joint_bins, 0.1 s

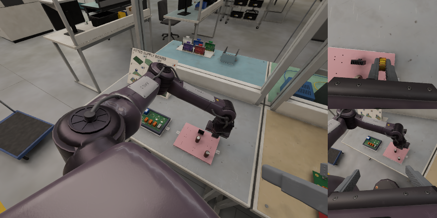R joints 138 62 -84 143 -50 34 -30, 303 -20 532, 21 64 -74, 83 -52 -22, 110. L joints 76 35 -104 85 -57 -34 -21, 576 199 89, 40 17 -90, 39 -92 0, 14. Torso joints 883. Base. Camera 104 62 741, 40 53 -75, 79 -61 0

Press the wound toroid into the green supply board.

128 128 128 128 128 128 128 255 129 134 129 133 120 127 143 1 129 128 128 128
